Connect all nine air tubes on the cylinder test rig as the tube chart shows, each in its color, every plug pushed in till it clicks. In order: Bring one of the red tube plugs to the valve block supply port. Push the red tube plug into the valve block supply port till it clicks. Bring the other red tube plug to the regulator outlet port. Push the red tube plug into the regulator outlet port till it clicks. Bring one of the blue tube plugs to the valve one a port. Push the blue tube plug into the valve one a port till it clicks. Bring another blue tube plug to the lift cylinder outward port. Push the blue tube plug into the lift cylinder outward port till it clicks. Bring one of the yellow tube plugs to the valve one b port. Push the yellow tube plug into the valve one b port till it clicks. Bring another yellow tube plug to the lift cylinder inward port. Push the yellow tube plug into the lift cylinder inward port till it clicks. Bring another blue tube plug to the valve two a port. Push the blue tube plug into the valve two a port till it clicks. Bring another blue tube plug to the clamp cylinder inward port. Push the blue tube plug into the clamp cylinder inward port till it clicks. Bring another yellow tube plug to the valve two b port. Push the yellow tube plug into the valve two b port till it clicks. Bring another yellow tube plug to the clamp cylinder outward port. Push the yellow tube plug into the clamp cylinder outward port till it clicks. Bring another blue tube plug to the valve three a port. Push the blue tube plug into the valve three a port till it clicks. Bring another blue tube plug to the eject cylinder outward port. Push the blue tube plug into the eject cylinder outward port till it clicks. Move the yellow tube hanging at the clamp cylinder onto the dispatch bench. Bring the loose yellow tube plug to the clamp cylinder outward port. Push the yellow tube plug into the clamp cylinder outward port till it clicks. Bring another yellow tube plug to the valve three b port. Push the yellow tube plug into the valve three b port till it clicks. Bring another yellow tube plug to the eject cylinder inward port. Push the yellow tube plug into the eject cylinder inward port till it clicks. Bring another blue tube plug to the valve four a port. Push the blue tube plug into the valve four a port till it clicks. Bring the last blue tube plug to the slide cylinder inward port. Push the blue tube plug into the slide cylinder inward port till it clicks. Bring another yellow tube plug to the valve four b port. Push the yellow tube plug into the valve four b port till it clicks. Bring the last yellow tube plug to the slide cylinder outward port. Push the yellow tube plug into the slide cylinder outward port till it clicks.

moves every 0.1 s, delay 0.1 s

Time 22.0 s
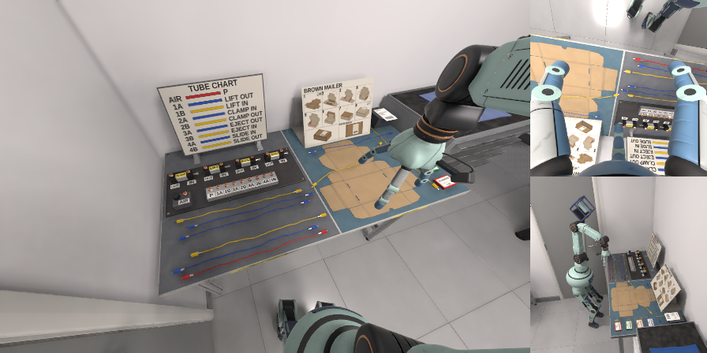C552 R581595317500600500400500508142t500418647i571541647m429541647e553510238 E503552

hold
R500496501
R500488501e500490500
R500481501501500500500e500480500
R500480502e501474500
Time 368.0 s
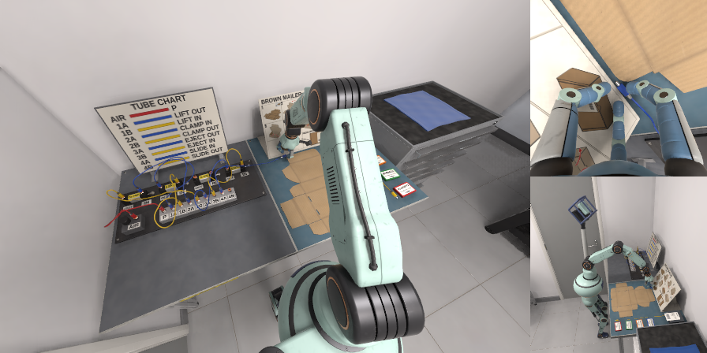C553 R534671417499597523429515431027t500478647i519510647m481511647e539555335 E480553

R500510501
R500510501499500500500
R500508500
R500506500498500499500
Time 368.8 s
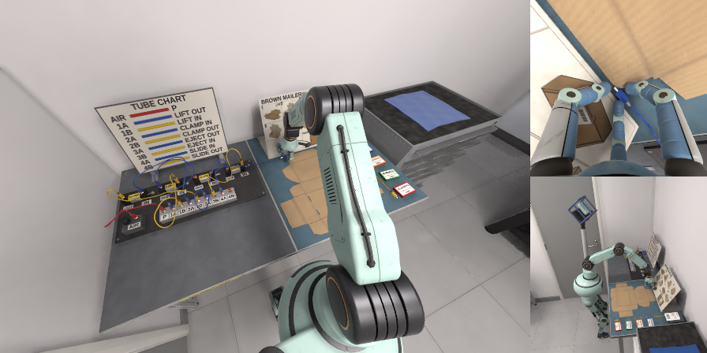C553 R534675416501599517430512430025t500478647i517510646m482510646e539560338 E480553

R499503493495500498500i502502501m499501501
R500502489i503503501m499501500
R501502486497500499500
R502502485i504503501m501503500
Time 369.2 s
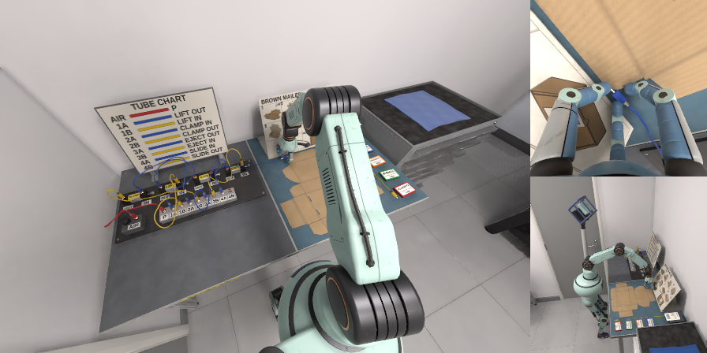C553 R534676413503599511430510429026t500478647i517510646m480509647e538561338 E480553

R502502486
R502501488i501501501m502504501
R502500492m501501500
R501499496m501499500
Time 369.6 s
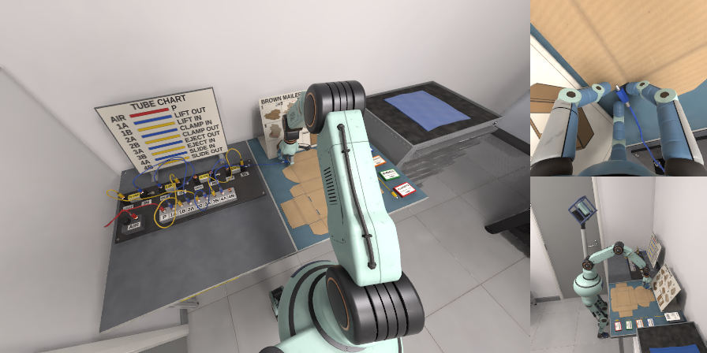C553 R534676408503599510430509429027t500478647i517510646m481512647e538558337 E480553

R500497499
R498494499502502497500i503502501
R496491498505504494500
R494491497509506490500i501500500
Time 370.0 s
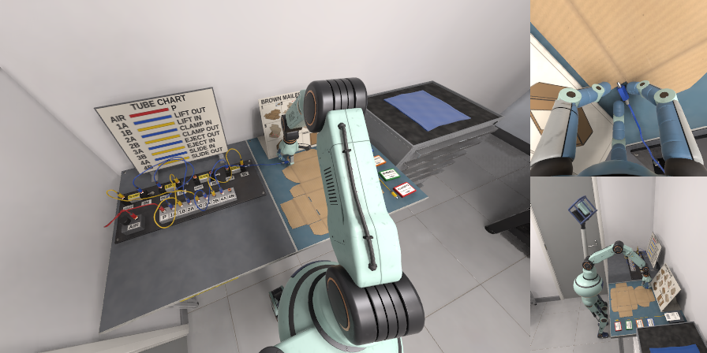C553 R534674407506599512429513431028t500478647i519511647m482511647e537556335 E480553

R492492496511508486500i499499500
R489493496513509483500
R488495496513510481500
R488496496513511481500
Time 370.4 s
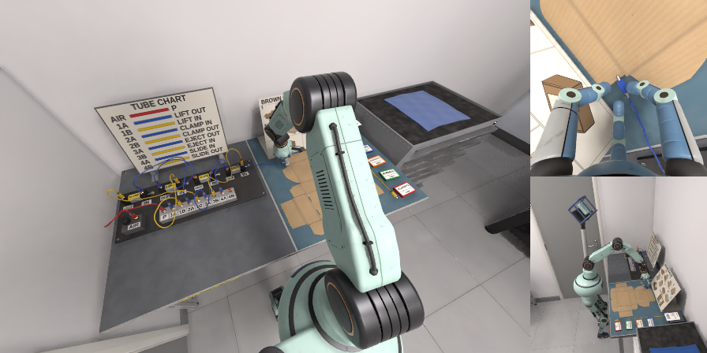C553 R531671406529592525427539444027t500478647i519511647m482511647e529552331 E480553

R488497496513510481500
R489499497511509482500
R491500497509509484500
R494501498506507488500
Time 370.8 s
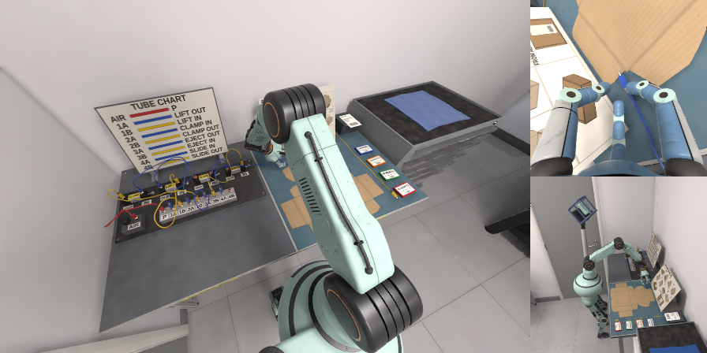C553 R527669404556576533434565463027t500478647i518511647m482511647e516557330 E480553

R496502499504504491500
R499502499502502495500
R500501500501501498500
R500501500
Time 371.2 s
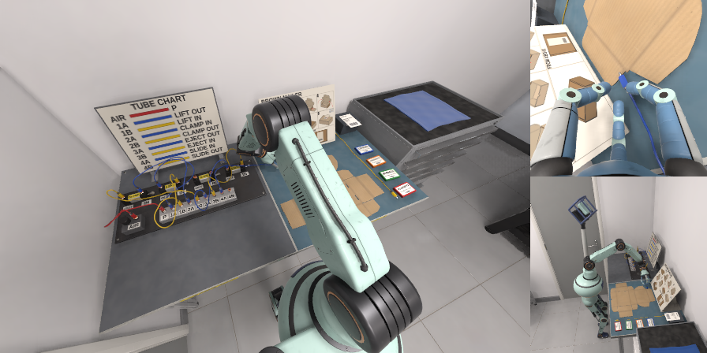C553 R526670404566567533440574470027t500478647i518511647m482511647e511563331 E480553

hold
hold
hold
R503501502500505500500
R506502504500510500500
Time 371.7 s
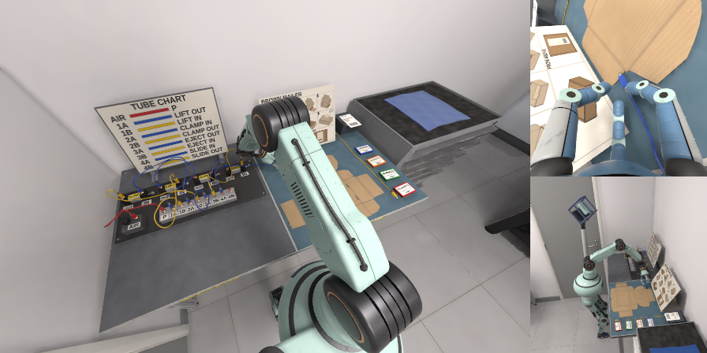C553 R526670404566567533440574470027t500478647i518511647m482511647e510564331 E480553

R507503505500513500500
R506504504500514500500
R506504503500515500500
R506505502500514499500
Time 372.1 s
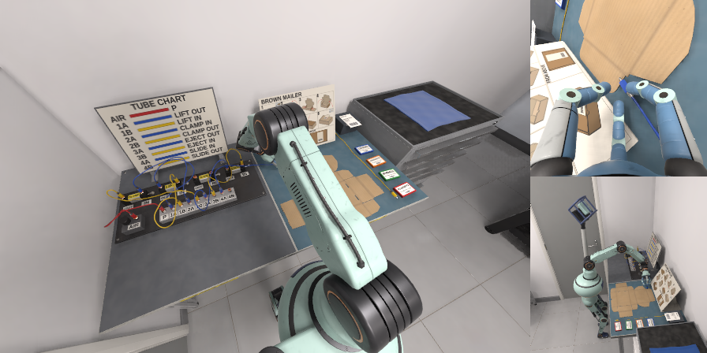C553 R529671405571567521436574481027t500478647i518511647m482511647e511570334 E480553

R505506502500511499500
R504507502500507500500
R502507501
R501507500
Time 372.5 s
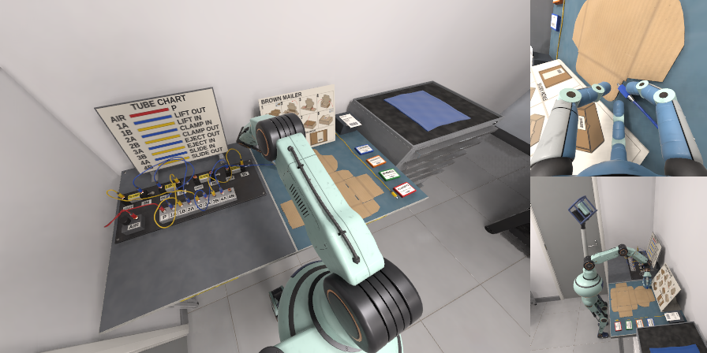C553 R531673406574567508434574492027t500478647i518511647m482511647e512579338 E480553

R500506500501500500500
R500506500
hold
Ri500502500
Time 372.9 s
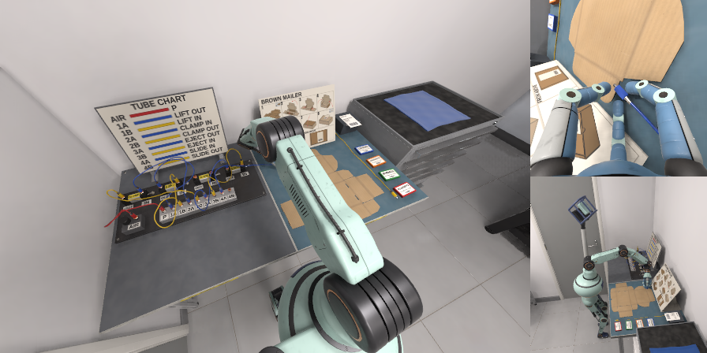C553 R531676406574567508434574493026t500478647i518509647m482509646e512580338 E480553

Rm499503500
Ri500504500
Rt500507500i495500501m505499501
R501502500t500504498i496500499m504500499
R502503500t500514493i482492491m518492491
Rt500525486i469484478m531484478
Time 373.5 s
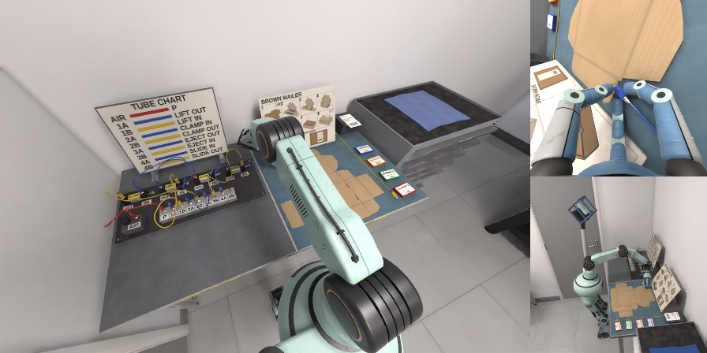C553 R531676406574567509434574493017t500484646i515507646m485507646e512581338 E480553

R500501501t500529481i465481469m534481469
Rt500520486i468486472m532485472
hold
R500499501i468485471
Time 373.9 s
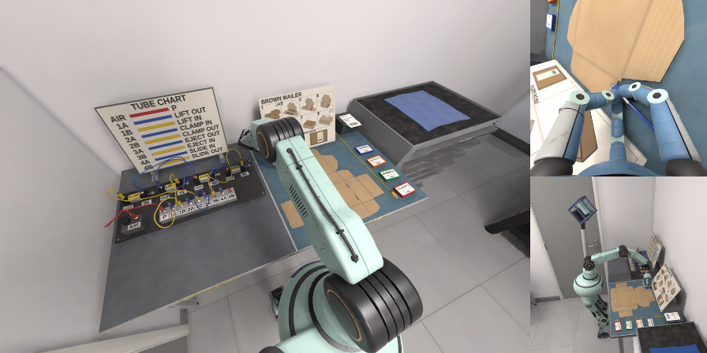C553 R531677406574567508434574493000t500496640i510502643m490503643e512581338 E480553

Rt500517487
R500498500
R500495500
R500489500
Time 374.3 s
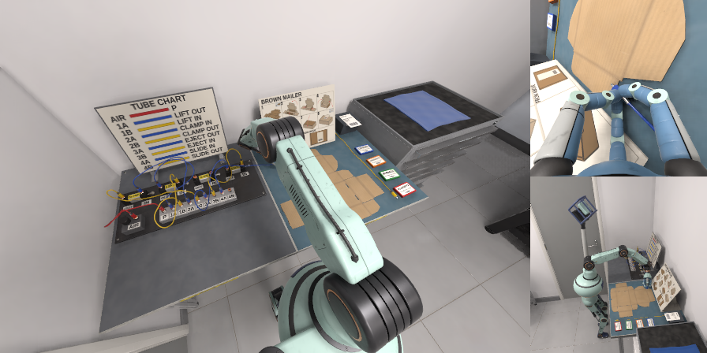C553 R531676406574567509434574493000t500496640i510502643m490502643e512581338 E480553

R500485500
R500483500
R500485500
R500491500
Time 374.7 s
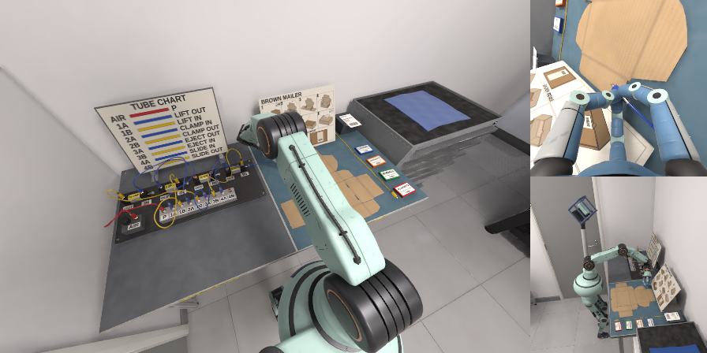C553 R531670406574567509434574493000t500496640i510502643m490502643e512577337 E480553

hold
hold
hold
R499487499499500501500
R497473499499501503500
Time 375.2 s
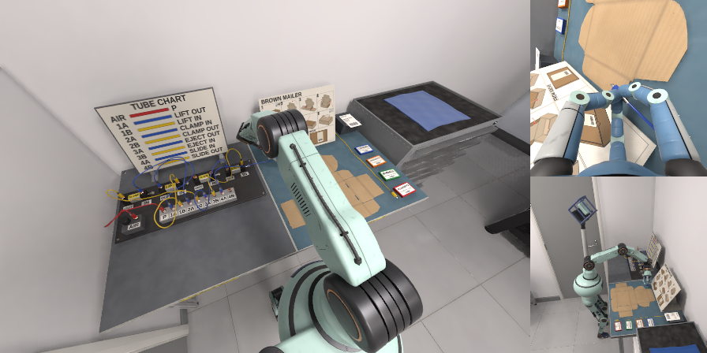C553 R531668406574567509434574493000t500496640i510502643m490502643e512575337 E480553

R491461497499502509500
R484456495498503514500
R475453492498504519500
R467456489498504523500
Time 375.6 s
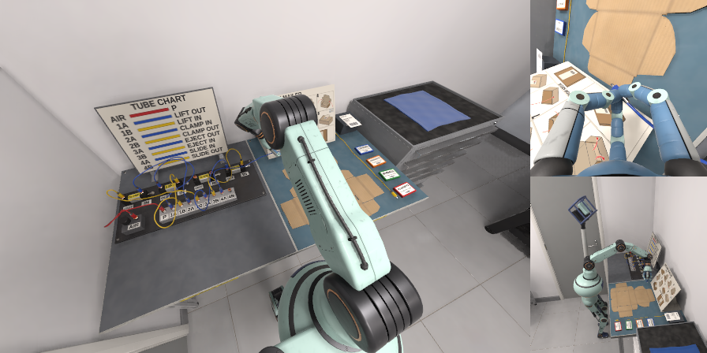C553 R527653405565575506425566494000t500496640i510502643m490502643e515562333 E480553

R459461487498504525500
R454468486498505526500
R451476485498505527500
R449481484499505528500
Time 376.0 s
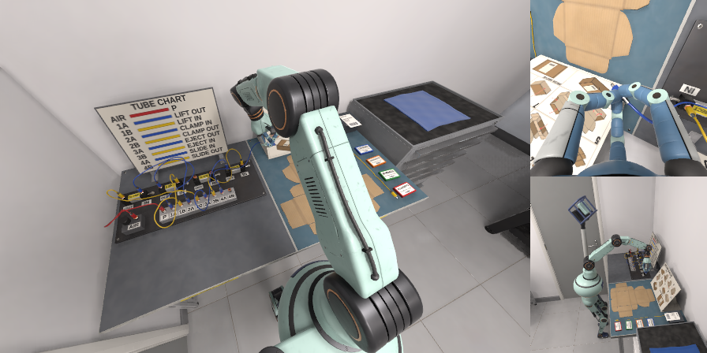C553 R509637400535594502406535498000t500496640i510502643m490502643e519547324 E480553

R446487483499505530500
R446492483499505530500
R446498483500505530500
R446503483501505529500
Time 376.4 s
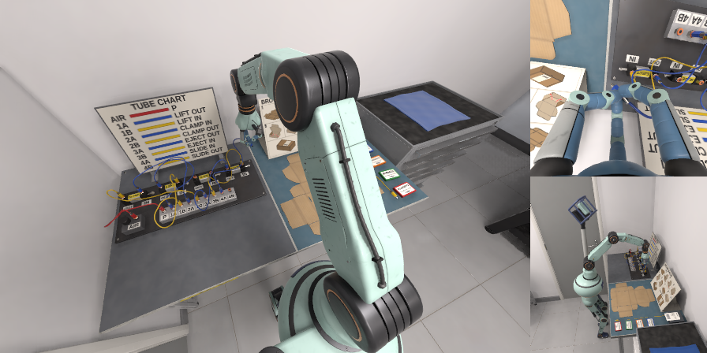C553 R485631393494600501400494505000t500496639i510502643m490502643e521539318 E480553

R446509482502505530500
R447515482502505530500
R452522485503505528500
R457528487503505526500
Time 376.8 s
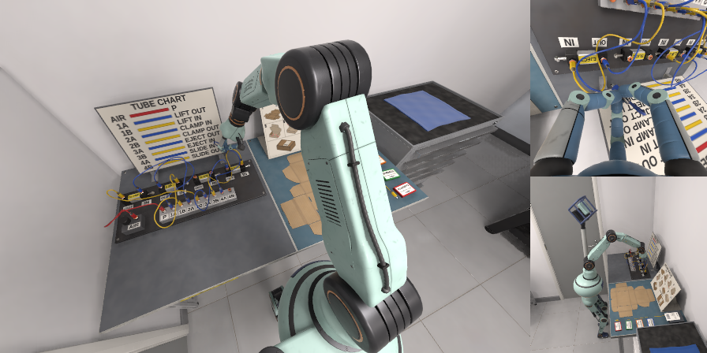C553 R460634386453588506413453511000t500497639i510502643m490502643e521536314 E480553

R467533489503504519500
R476536492502503512500
R486532495
R494524498
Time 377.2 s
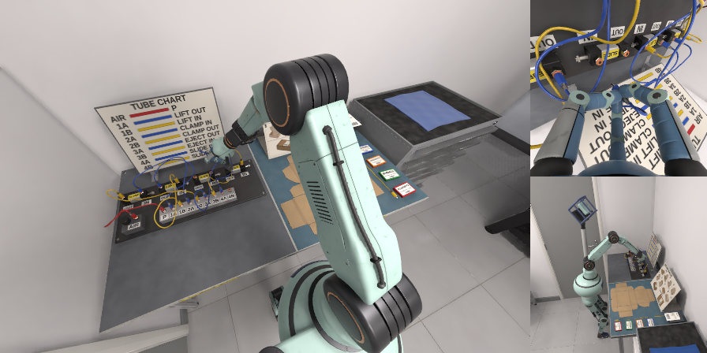C553 R444646382431572513429430513000t500497639i510502643m490502643e516542318 E480553

R498514499500500501500
R499507500
R500503500t500517488i467485471m532485471
hold
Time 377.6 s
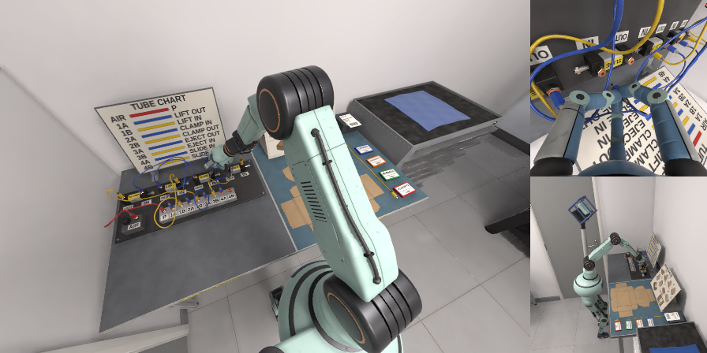C553 R443653381430570513431429513000t500497639i510502643m490502643e514546321 E480553

hold
hold
R500507500t500518487i466484469m533484470
R500514500500500501500
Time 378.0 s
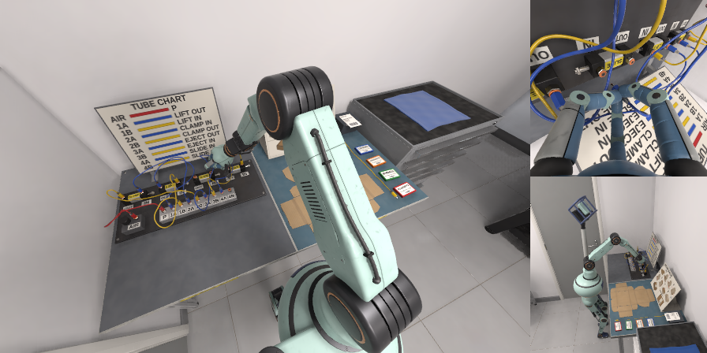C553 R443654381430570513431429513000t500497640i510502643m490502643e514546321 E480553

R500514500
R500510500
R500508500
R500507500
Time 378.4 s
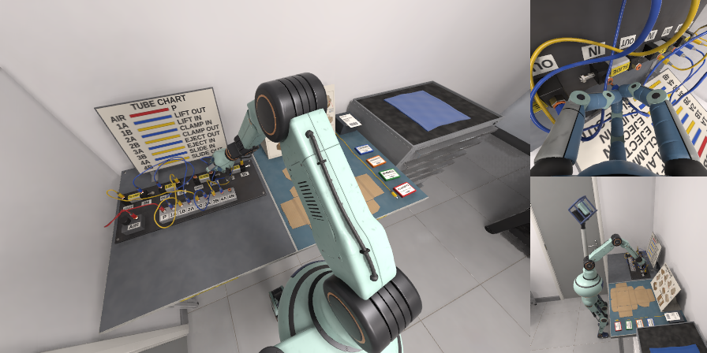C553 R443659381429570513432428513000t500497640i510502644m490502644e513549323 E480553

R500507500
R500507500
R500506500
R499505500
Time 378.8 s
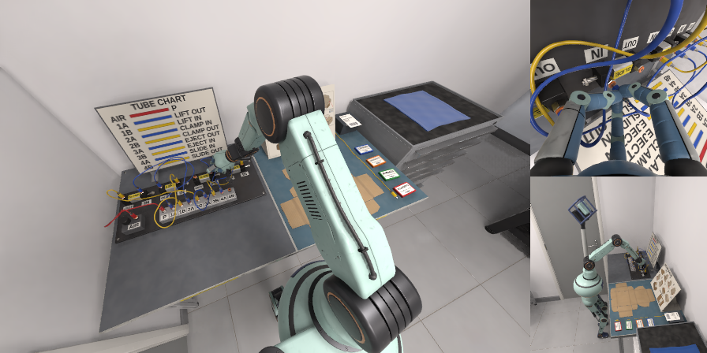C553 R443661381429569513432428512000t500498639i510502644m490503644e512551325 E480553

hold
hold
R500504500
Rt500516489i467484470m532484471
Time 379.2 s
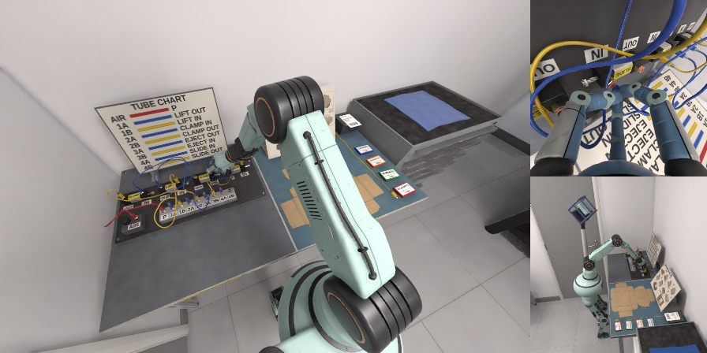C553 R442661381429569513432428513000t500498639i510503644m490503644e512551325 E480553

R500502500t500507496i477490483m522490483
R499501500499500497500t500491504i496501497m504500497
R498500500498499491500t500481507i508508503m492507503
R497499500497499485500t500480506i509509503m490509503
